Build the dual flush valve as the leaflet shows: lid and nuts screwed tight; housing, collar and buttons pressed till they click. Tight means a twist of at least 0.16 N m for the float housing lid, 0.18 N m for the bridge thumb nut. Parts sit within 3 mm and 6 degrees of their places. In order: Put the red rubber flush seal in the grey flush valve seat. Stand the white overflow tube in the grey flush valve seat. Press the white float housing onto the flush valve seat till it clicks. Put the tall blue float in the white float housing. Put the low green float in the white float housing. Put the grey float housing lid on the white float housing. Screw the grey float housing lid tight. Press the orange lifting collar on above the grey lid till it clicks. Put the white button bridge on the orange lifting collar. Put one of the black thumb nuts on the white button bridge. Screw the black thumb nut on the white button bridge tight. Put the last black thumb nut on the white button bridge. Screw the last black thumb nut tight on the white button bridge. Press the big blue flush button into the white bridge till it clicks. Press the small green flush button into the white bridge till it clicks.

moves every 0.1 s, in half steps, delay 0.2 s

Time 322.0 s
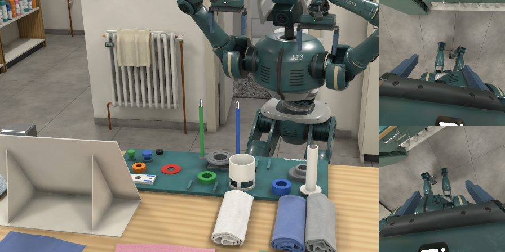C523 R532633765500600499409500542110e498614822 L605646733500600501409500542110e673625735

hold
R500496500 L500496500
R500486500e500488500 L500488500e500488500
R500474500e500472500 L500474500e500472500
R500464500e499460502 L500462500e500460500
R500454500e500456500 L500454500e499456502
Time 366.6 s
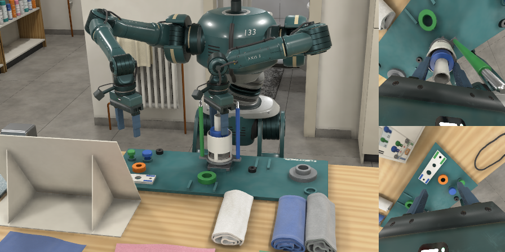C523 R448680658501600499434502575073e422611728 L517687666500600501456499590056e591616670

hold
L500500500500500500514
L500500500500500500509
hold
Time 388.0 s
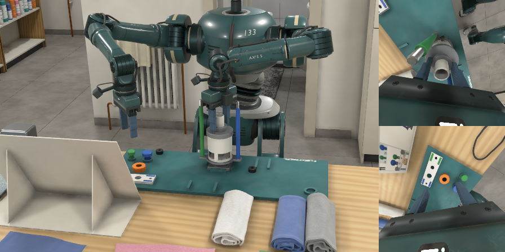C523 R449680658501600498455502589067e420615728 L517684666500600501585500553046e593620669

L500500500499464502500e501488503
L500500500500420500500
L500498500500400500500
L500500500500396500500e498486504
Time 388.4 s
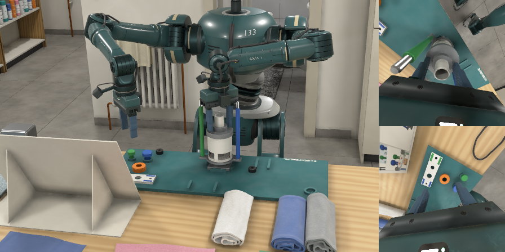C523 R449680658501600498455502589067e420615728 L517684665499600501583500555056e593619669

L500500500500396500500
L498500499500396500500e497480505
L500500500502396501500
L500500500501396503500
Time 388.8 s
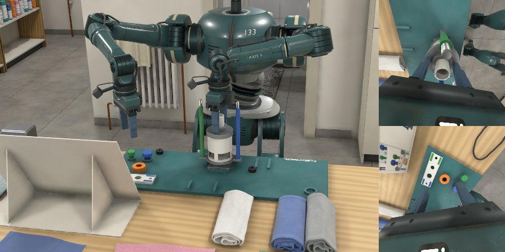C523 R449680658501600498455502589067e420615728 L517684665500600501522499598056e592616670

L500500500500396500500e496480507
L500500500500404500460
L499498502500438500460
L500500500500480500460
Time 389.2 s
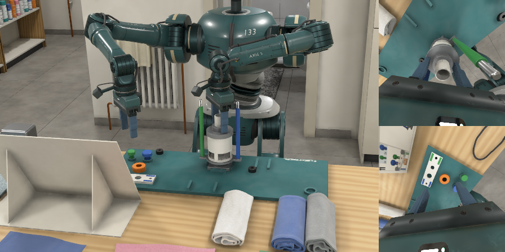C523 R449681658501600498455502589067e420615728 L517684665499600501448499585056e591612671

L501500498500536500490
L501500498500580500490e505512496
L501500498500600500490
L501500498500604500500
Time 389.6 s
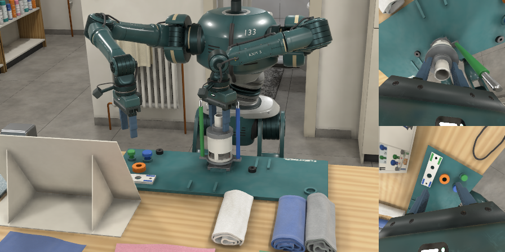C523 R449680658501600498455502589067e420615728 L517684665499600501449499586047e592613671

L501500498498604499500e502514496
L500500500498604499500
L501500498498604499500
L501500498498604499500e502512496
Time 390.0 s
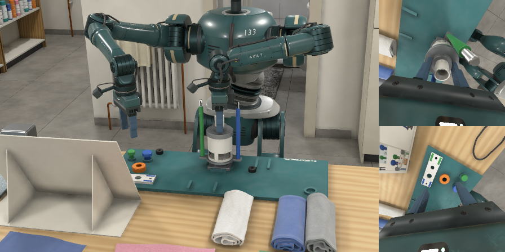C523 R449681658501600498455502589067e420615728 L517684665499600501523499597047e592617669

L501500498498604499500
L501500498498598499514
L501500498497562501509e501506498
L500500500499518502500
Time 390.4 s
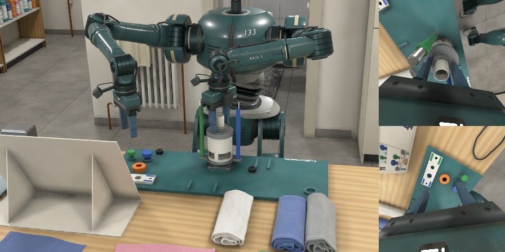C523 R449680658501600498455502589067e420615728 L517684665499600501579500562047e593619669

L499500502500464500500
L499500502500420500500e498486504
L498500499500400500500
L500500500502396501500e495484504
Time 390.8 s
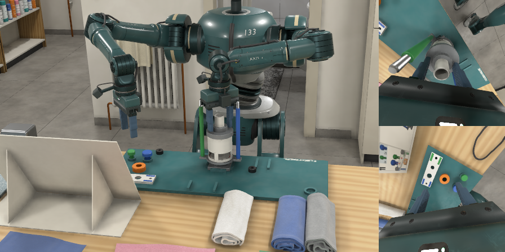C523 R449680658501600498455502589067e420615728 L518684665499600501588500548056e593620668

L500500500502396501500
L500498500500396500500
L500500500500396500500e497482505
L499500502500396500500
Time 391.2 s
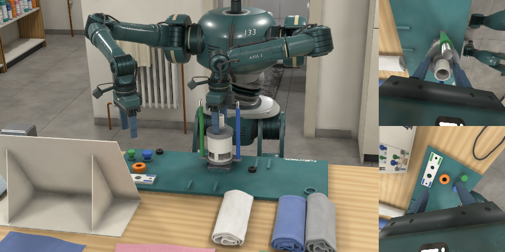C523 R449680658501600498455502589067e420615728 L517684665499600501531499595056e592617669

L499500502502396501500e494480506
L500500500502404501460
L501500498500438500460
L500500500500482500460
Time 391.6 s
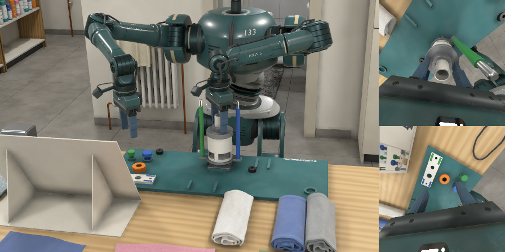C523 R449680658501600498455502589067e420615728 L517684665499600501456499590056e591613671

L501500498500536500490
L501500498500580500490e502512496
L501500498498600499490
L501500498498604499500
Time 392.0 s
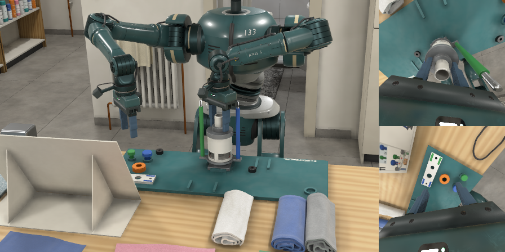C523 R449680658501600498455502589067e420615728 L517684665499600501442499582046e592613671

L501500498498604499500e503516495
L501500498498604499500
L501502498498604499500e502512496
L501502498498604499500
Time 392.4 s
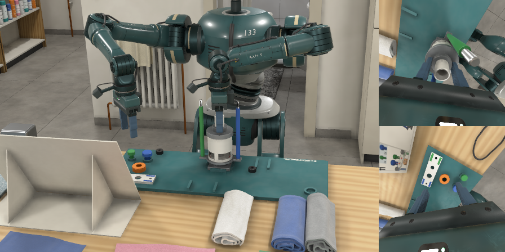C523 R449680658501600498455502589067e420615728 L517684665499600501514499599046e592616669

L501500498497602501500e504510497
L501500498497596501514
L499500497498564499510
L498502499500520500500
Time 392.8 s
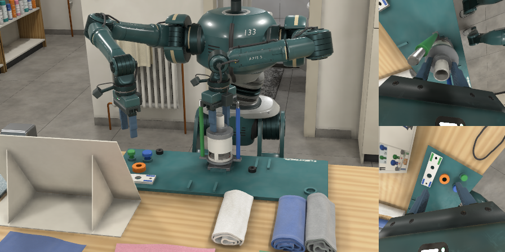C523 R449680658501600498455502589067e420615728 L517684666499600501578500562046e593619669

L499500502500464500500
L502500501500420500500e500484504
L500500500500400500500
L498500499500396500500
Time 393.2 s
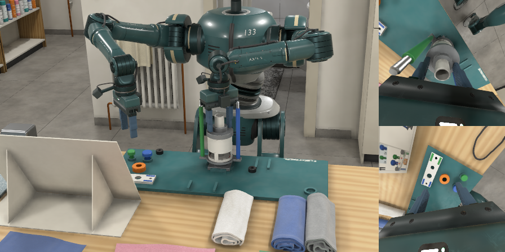C523 R449680658501600498455502589067e420615728 L517685665500600501588500548056e593621668

L500500500500396500500e498484504
L500500500499396502500
L499500502499396502500e497480505
L499500502502396501500
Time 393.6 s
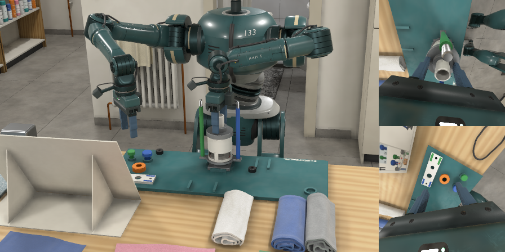C523 R449680658501600498455502589067e420615728 L517685665500600501531499595056e592617669

L500498500502396501500e494482506
L500500500502402501460
L500500500500438500460
L500500500500474500460
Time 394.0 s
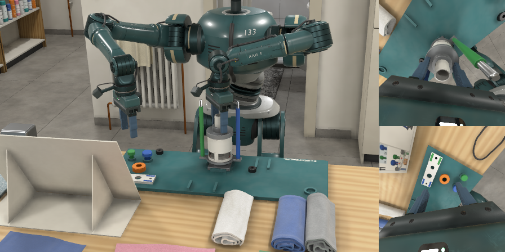C523 R449681658501600498455502589067e420615728 L517685665499600501456499590056e592613670

L501500498500494500460
L501500498500500500490
L500500500500500500490
L500500500500500500490
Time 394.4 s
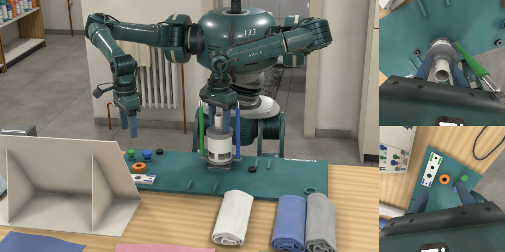C523 R449680658501600498455502589067e420615728 L517685665499600501432499574046e591612671

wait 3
L500500500500542500500e503502499
L500500500500586500500
L501500498500604500500
L501500498498604499500e503516495
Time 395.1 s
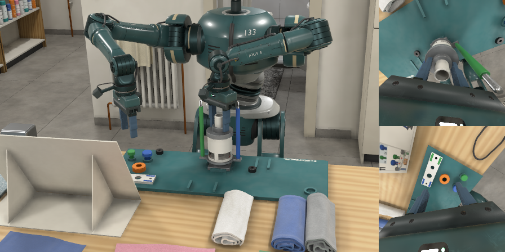C523 R449680658501600498455502589067e420615728 L517685665499600501441499581046e591612671

L501500498498602499500
L501500498498602499500
L501500498498604499500e504512497
L501500498498604499500
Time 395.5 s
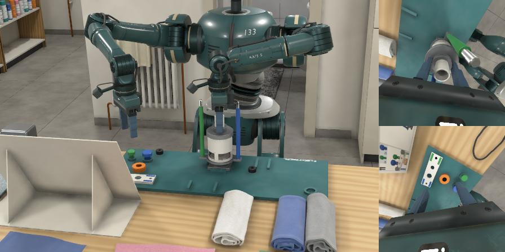C523 R449680658501600498455502589067e420615728 L517685665499600501513499599046e592617669

L501500498498604499500e501508498
L501500498497596501514
L501500498497562501510
L500502500498520499500
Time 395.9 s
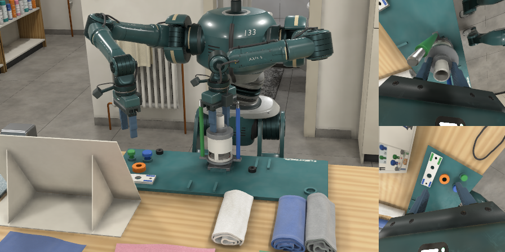C523 R449680658501600498455502589067e420615728 L517685666499600502584500555047e593620669

L498500499500464500500
L498500499500420500500e498486504
L500500500500400500500
L499500502500396500500
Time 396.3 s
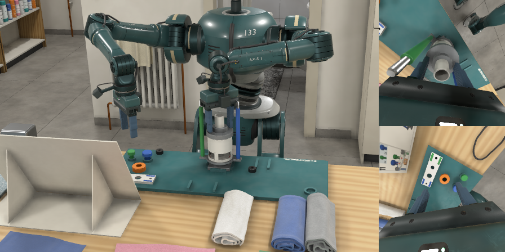C523 R449680658501600498455502589067e420615728 L517685665499600501583500555059e593620669

L499500502502396501500e498484504
L500500500502396501500
L500500500500396500500
L500500500500396500500e494482506
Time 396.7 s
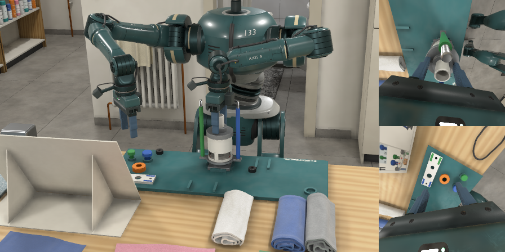C523 R449680658501600498455502589067e420615728 L517685665499600501531499595056e592617669

L500500500500396500500
L500500500500404500460e496480507
L500500500500438500460
L500498500502482501460
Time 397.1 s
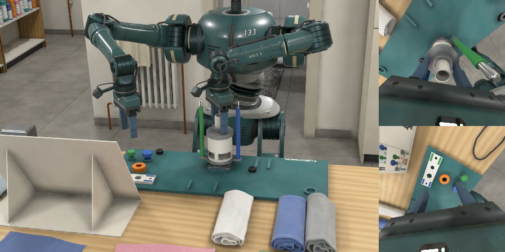C523 R449680658501600498455502589067e420615728 L517685665499600501448499585056e591613671

L500500500500536500490
L500500500500580500490
L500500500500600500490e507516495
L501500498500604500500
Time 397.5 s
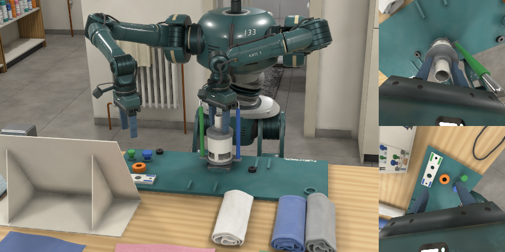C523 R449680658501600498455502589067e420615728 L517685665500600501442499582047e591613671

L501500498500604500500
L501500498498604499500e502512496
L501500498498604499500
L501500498498604499500
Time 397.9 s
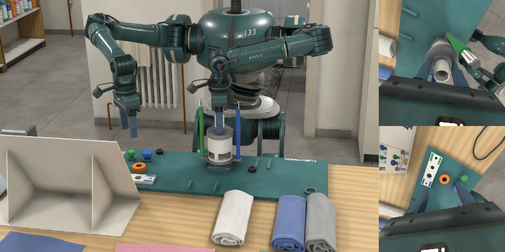C523 R449680658501600498455502589067e420615728 L517685665499600501514499599047e592617669

L501500498498602499500e504510497
L501500498498596499514
L501500498498564499509
L501500498497520501500
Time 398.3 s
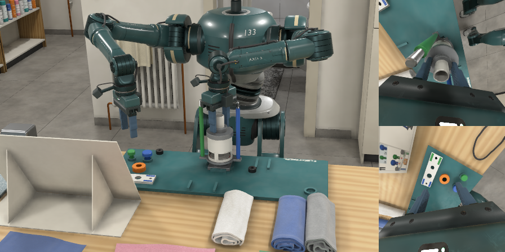C523 R449680658501600498455502589067e420615728 L517685665499600502584500555047e593621668

L500502500499464502500
L500502500500420500500e498486504
L500500500500400500500
L499498502500396500500
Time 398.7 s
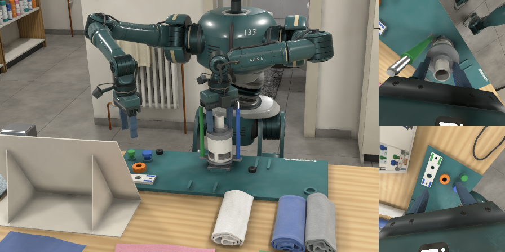C523 R449680658501600498455502589067e420615728 L517685665499600501588501548056e593621668

L499500502502396501500e498486504
L500500500502396501500
L500500500500396500500e494480506
L499500502500396500500
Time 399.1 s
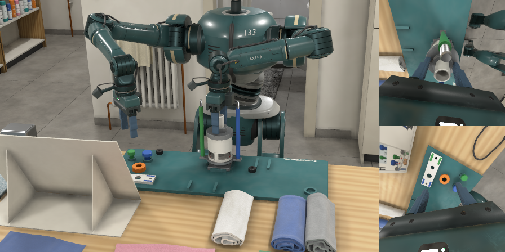C523 R449680658501600498455502589067e420615728 L517685665499600501522499598056e592617669

L500500500500396500500e494480506
L500500500502404501460
L500500500502438501460
L500500500500480500460
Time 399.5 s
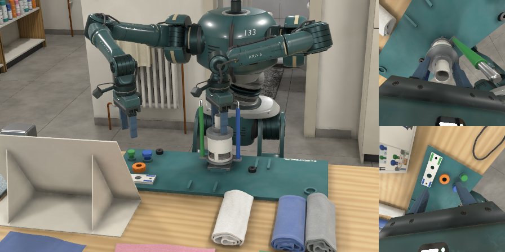C523 R449680658501600498455502589067e420615728 L517685665499600500448499586054e591613671

L500500500500536500490
L500500500500580500490e504508497
L501500498500600500490
L500500500498604499500
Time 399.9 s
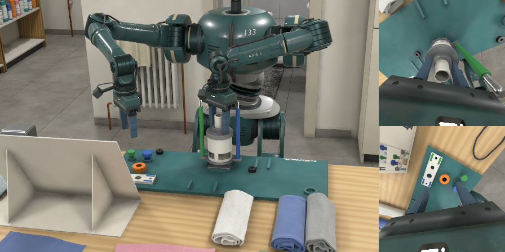C523 R449680658501600498455502589067e420615728 L517685665499600501449499586046e592614670

L501500498498604499500
L501500498498604499500e502512496
L501500498498604499500
L501500498498604499500
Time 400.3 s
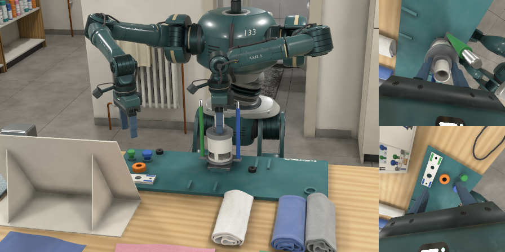C523 R449680658501600498455502589067e420615728 L517685665499600501514499599046e592617669

L501500498498604499500e501508498
L501500498498596499514
L499500497498562499510
L500500500500520500500
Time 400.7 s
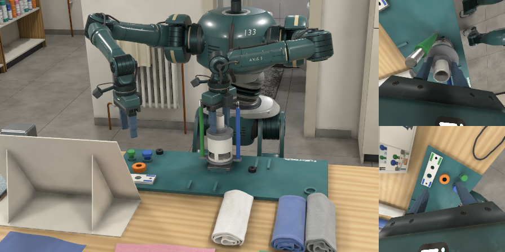C523 R449680658501600498455502589067e420615728 L517685666499600502579500562046e593620669

L500500500499464502500
L500500500500420500500e501488503
L500500500500400500500
L499500502500396500500e495482504
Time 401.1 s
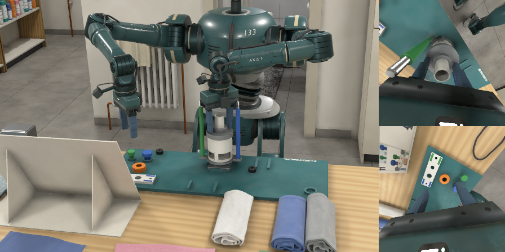C523 R449680658501600498455502589067e420615728 L517685665499600501583500555056e593620669

L500502500500396500500
L500500500500396500500
L500500500502396501500e497482505
L499500502502396501500
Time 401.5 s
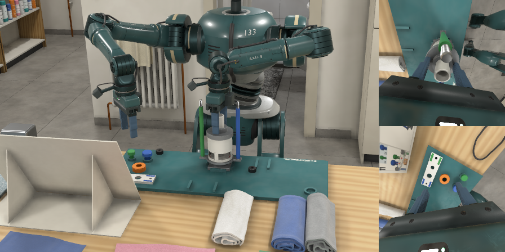C523 R449680658501600498455502589067e420615728 L517685665499600501522500598056e592617669

L500500500500396500500
L500500500500404500460e493484505
L500500500500438500460
L500498500500474500460
